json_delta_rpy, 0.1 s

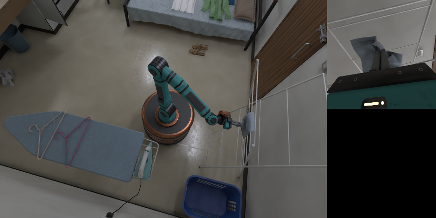R 176 579 958, -13 98 -17, -99 -14 0, 2. Camera 750 101 2223, -39 -8 -92, -25 97 2

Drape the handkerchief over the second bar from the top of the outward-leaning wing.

{"arm": {"grip": 0.00}}
